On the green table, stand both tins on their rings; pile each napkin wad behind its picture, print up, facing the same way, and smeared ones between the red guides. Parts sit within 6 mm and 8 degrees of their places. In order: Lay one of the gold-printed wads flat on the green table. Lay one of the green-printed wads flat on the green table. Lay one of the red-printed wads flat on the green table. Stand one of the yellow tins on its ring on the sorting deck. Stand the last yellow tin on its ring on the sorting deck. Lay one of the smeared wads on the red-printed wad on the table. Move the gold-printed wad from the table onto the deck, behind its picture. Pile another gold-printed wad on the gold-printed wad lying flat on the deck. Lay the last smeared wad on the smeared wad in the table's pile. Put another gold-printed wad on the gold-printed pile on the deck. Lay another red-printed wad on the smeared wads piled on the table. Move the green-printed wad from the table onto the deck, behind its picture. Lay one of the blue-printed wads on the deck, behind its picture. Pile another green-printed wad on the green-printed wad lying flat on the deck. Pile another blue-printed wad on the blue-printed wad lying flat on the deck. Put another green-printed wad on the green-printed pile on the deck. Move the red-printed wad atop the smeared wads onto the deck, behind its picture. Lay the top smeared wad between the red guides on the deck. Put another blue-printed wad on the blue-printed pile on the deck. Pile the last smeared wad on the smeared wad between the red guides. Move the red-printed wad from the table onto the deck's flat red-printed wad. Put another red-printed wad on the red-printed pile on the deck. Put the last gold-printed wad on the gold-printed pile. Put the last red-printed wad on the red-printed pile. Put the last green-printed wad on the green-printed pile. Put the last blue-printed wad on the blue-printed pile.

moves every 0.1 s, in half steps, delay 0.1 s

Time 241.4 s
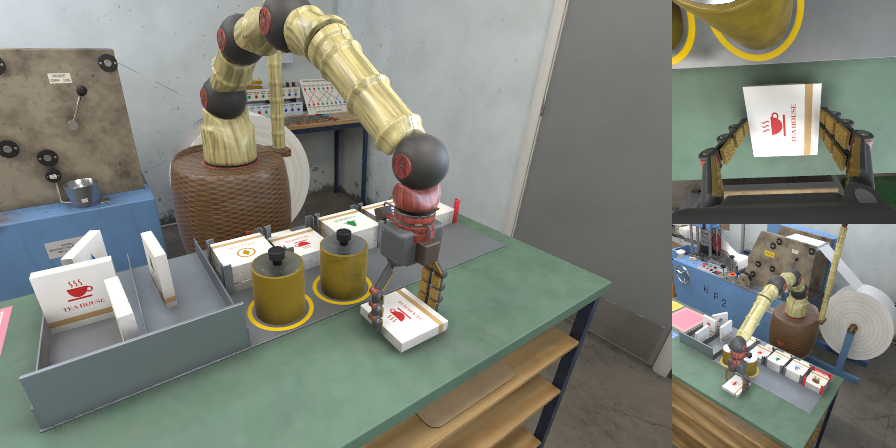C525 R534608381500600500584500554105e476490456

R483376517502488499490
R465374536500472500490
R445386560501454502500
R428402579501440502500
R418418590501432502500
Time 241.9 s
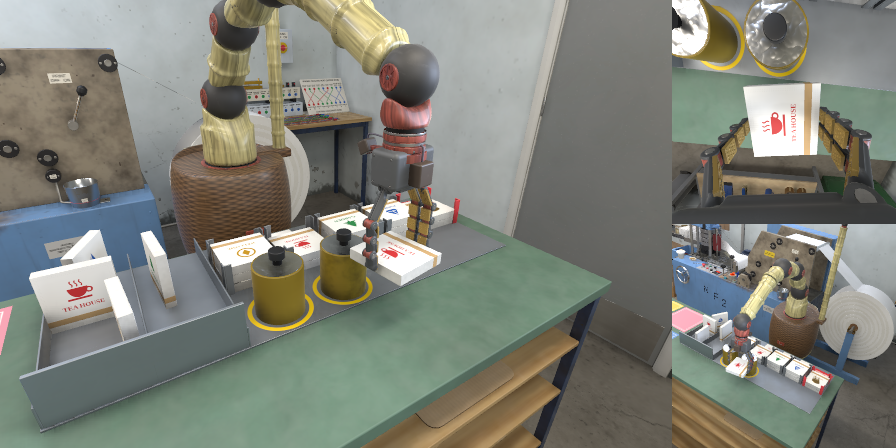C525 R529581386501600499575500566103e466468467

R415452592503428503500
R415484592504428502500
R416512594504428502500
R416524594503428503500
R412538597501426502500
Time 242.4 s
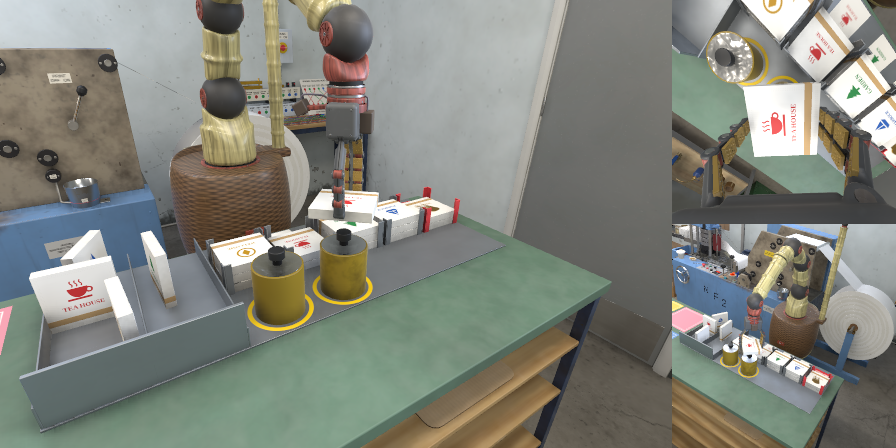C525 R505568413502600499513501599103e450448488

R412550597501426502500
R422568584501434502500
R438580566501448502500
R460564543501468502500
R479534522501484502500
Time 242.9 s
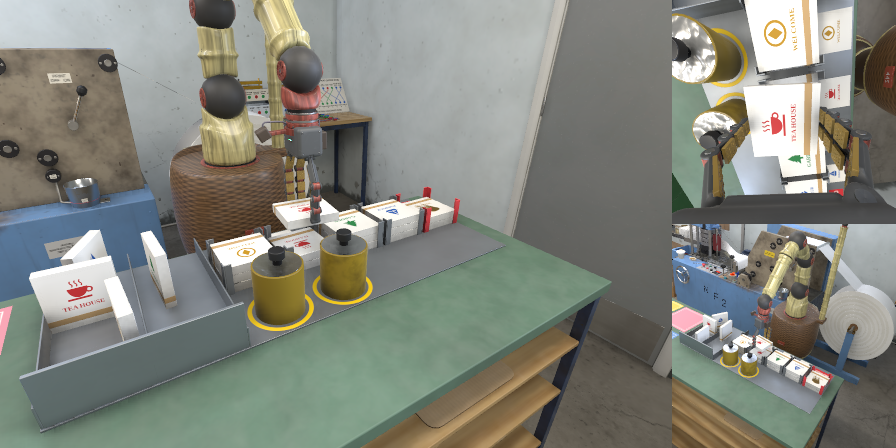C525 R484584435501600499452501588103e440443499

R492510509
hold
hold
R496496501
hold
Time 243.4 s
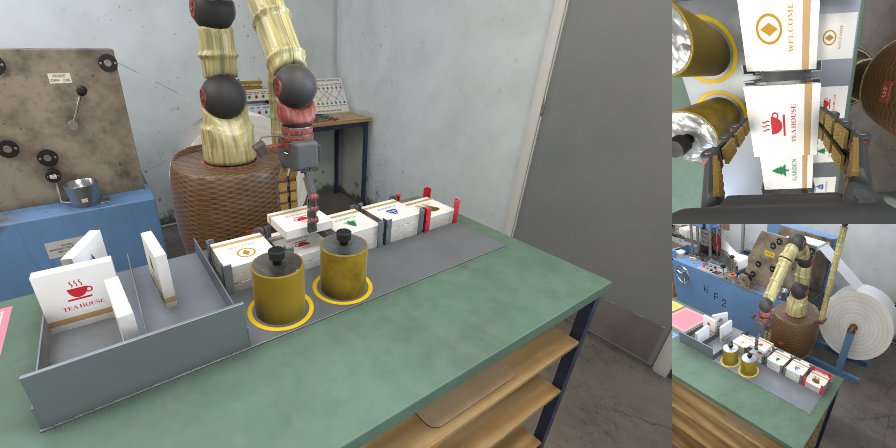C525 R482589438500600500446500584103e441444498

hold
R497498500
R496498498
R496498498
hold
hold
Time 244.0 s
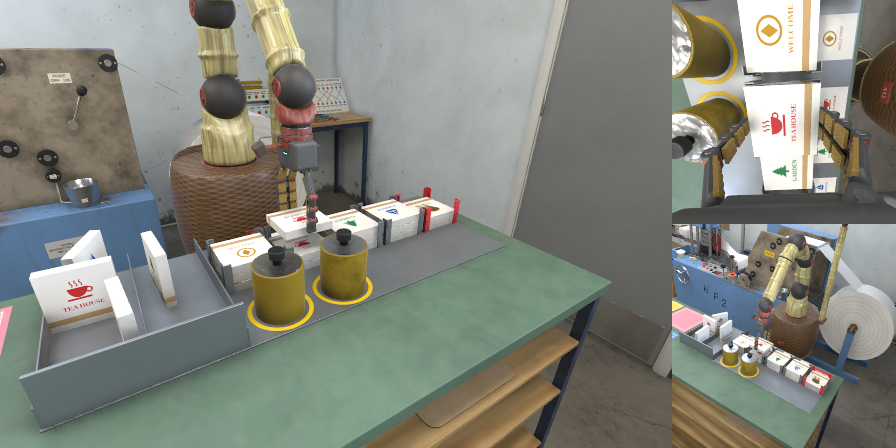C525 R482589438500600500446500584103e441445498

R497500503
R497506503500498497500
R497520503
R498532501
R498538501
R497536500500500500529
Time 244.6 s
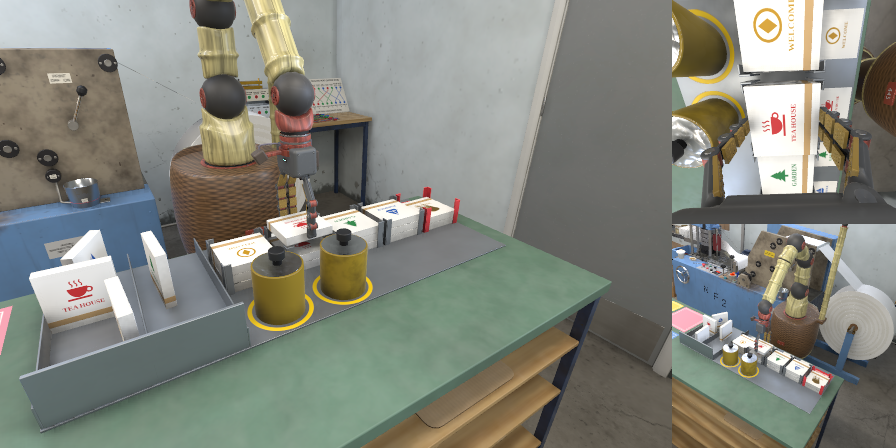C525 R482593438501600500446501584103e442446496

R497522500
R498508501
R497500503
hold
hold
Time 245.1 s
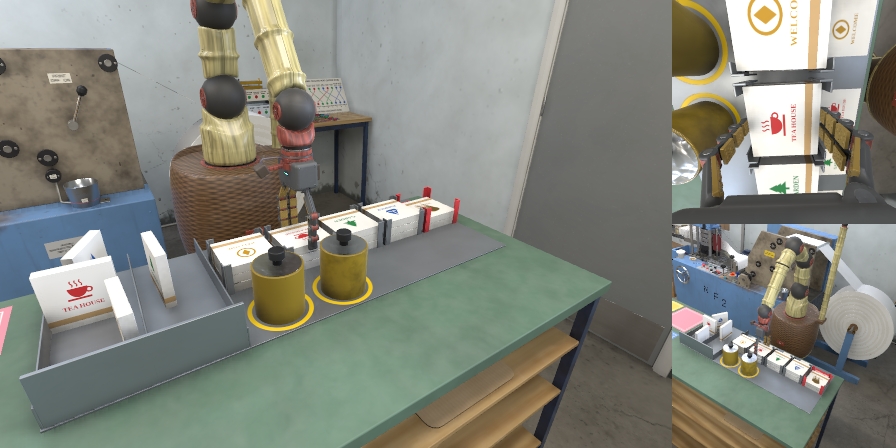C525 R482600438501600500446500584108e444449493

hold
hold
hold
R493486495
R487470487502500499500
